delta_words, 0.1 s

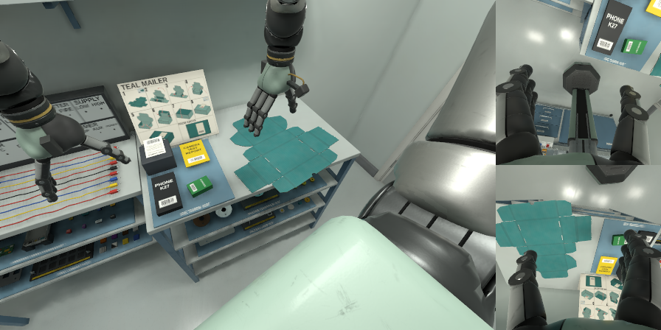R 72 329 463, 0 100 0, -82 0 -58, 126, tips 0 -75 145, 23 74 147, 0 74 147, -23 74 147. L -355 351 282, 0 100 0, 82 0 58, 126, tips 0 76 145, 23 -74 147, 0 -74 147, -23 -74 147. Base. Head -35 49. Camera 1516, 0 75 66, 100 -1 0

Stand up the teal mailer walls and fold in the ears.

R right 3 down 1 away 2 tipaway 0 L right 3 away 2 tipaway 0 B500470493
